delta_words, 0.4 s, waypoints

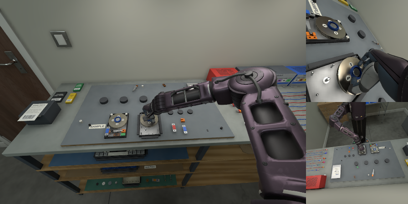R -22 500 415, 1 100 -1, -54 2 84, 21, tips 13 16 91, 14 63 91, 6 36 59, -8 35 51, -18 34 46. Base. Camera 1370, 0 68 73, 100 0 0

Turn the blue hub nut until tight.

R left 1 away 2 ccw 28 open 1t500499500i500500500m500500503r500500503l500498504 B500500500
